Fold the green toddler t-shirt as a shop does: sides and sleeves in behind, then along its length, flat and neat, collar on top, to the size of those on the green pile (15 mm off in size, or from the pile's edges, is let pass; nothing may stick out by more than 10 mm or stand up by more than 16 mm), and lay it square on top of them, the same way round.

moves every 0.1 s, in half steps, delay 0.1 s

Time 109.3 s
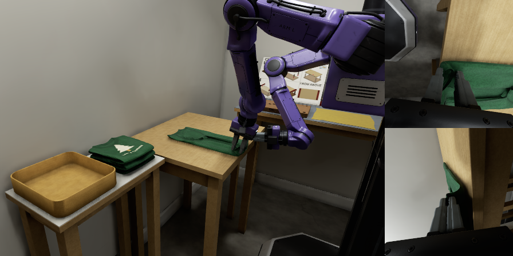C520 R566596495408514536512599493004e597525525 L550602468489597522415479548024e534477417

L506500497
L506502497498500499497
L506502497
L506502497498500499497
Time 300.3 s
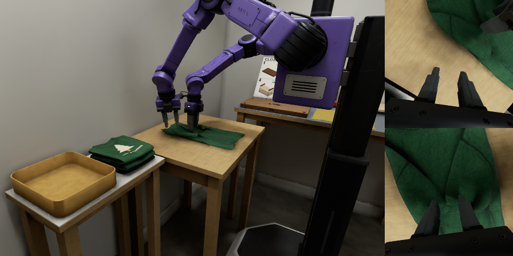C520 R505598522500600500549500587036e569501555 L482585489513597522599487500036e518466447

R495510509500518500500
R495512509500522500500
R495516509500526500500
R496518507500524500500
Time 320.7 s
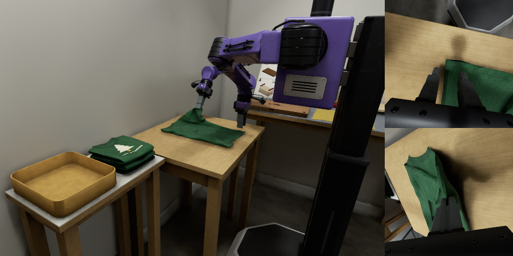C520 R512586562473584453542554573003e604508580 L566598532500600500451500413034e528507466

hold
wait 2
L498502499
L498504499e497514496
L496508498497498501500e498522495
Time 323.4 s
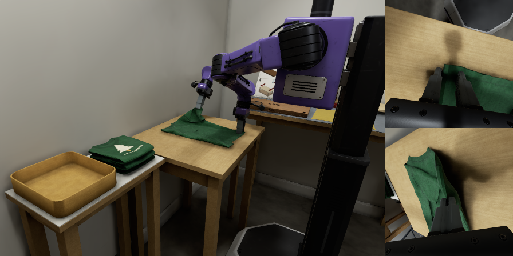C520 R512586562473584453542554573003e604508580 L565606531497600496456495410028e530520464

L497500494500500500497
L497500494
L498500495500500500497
hold
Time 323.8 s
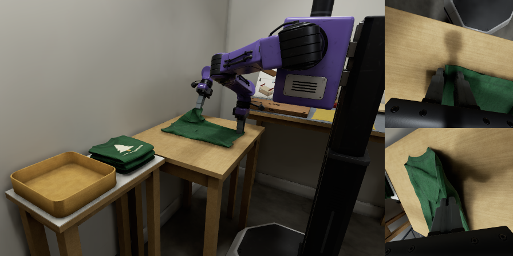C520 R512586562473584453542554573003e604508580 L565606530497600496456495410022e529520464

L499500497500500500497
hold
L498500499500500500497
hold
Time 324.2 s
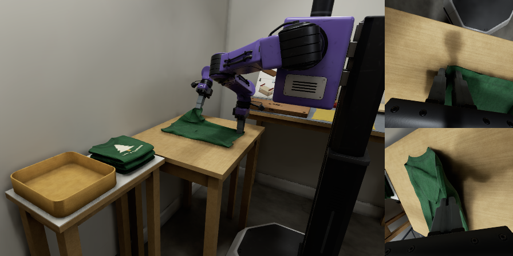C520 R512586562473584453542554573003e604508580 L565606529497600496456495411016e529520463

L500502500500500500497
hold
L500502500500500500497
hold
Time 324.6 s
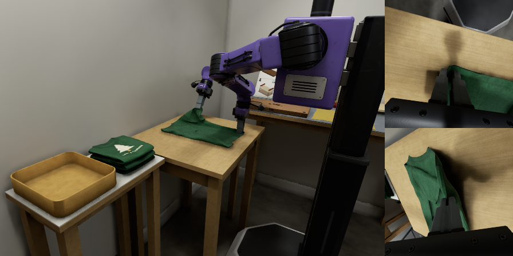C520 R512586562473584453542554573003e604508580 L564606529497600495456495411011e529520463

L500500500500500500497
hold
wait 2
R498498499 L499496497
R497496501501502498500 L498490495501500498507
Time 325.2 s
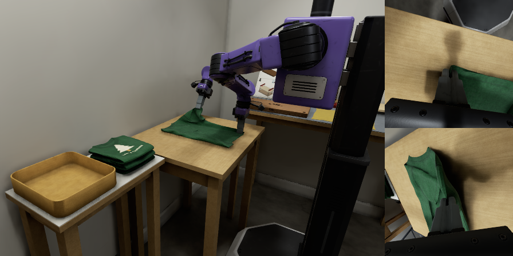C520 R512586562473584453542554573003e604508580 L564606529497600495456495410004e529520463

R494494499503504495500 L496482491504500497500
R492492498506508492500 L494474486
R488488494508510488500 L492466480509502496500
R483484489509512487500 L488462476510504494500e449480463
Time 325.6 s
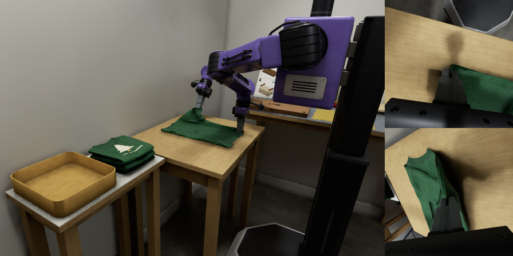C520 R511585562474585454544553573003e603507580 L564604528498600497456496410004e526518462

R479484480510516485500 L486466475513504493500
R477482475510518485500 L486474475514504491500
R475484469511520483500 L488480476514502491500
R474482468511522483500 L490484477514502491500
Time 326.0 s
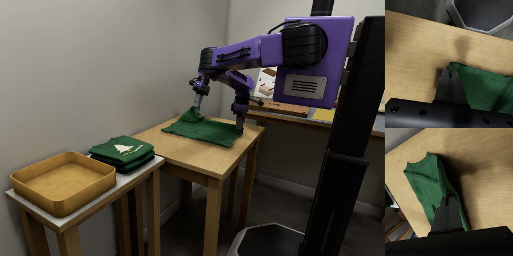C520 R508583560477589460554545571003e599504578 L562598525502600503454503411004e518515457

R472484463511524483500 L489488478513502493500
R470486462511524483500 L489492478514502494500
R471492460511524483500 L490494481513502493500
R471498460510522485500 L490498481513502493500
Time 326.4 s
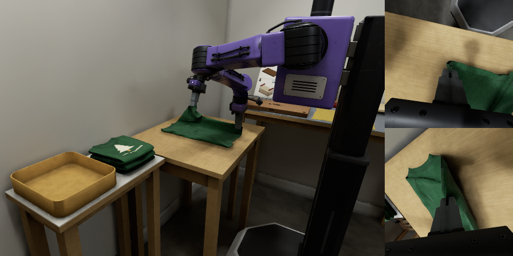C520 R504580555482593468566536566003e593500576 L560596521506599510453512412004e512514450

R471502460511522488500 L491500482512502495500e475512460
R471506460510522489500 L493502483512502495500
R472508459510522489500 L493502483510502494500
R473510457510522489500 L492504485510502494500
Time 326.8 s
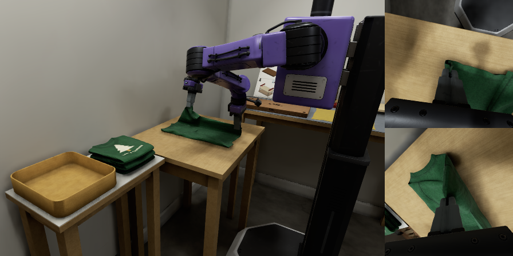C520 R499580549486596475576527559003e585499571 L558596518509598517453519414004e508515444

R474512459510520489500 L492506485510502494500
R475514460510520489500 L493506487512502495500
R476514463510522489500 L493506487512502495500
R476518463510522489500 L493506487512500495500
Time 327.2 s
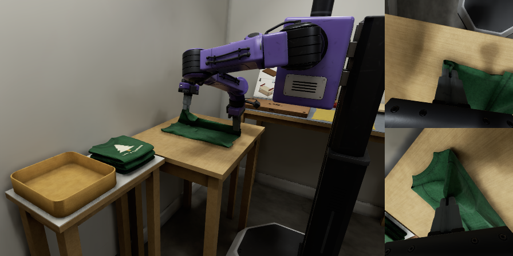C520 R495582543489598482584519551003e578498565 L557597516513597522453526416004e505517439

R477522466509524491500 L495508488510500494500
R477528466509524491500 L495510488510500494500
R478532468509524491500 L495512488510500494500
R480534469509524491500 L495512488509500496500
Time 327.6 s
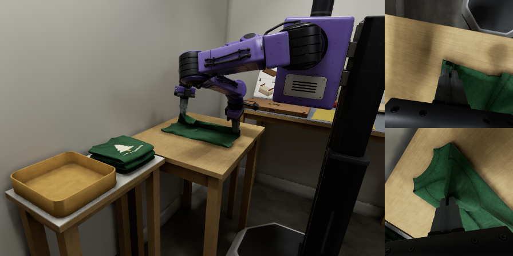C520 R491585537493599488591512541003e572500558 L556598514516595528453532417004e503518433

R482538470511524492500 L494512490509500496500
R482540473510524494500 L496512491509500496500
R483542476510524494500 L497512492509500496500
R487542477509522496500 L497512494507500495500
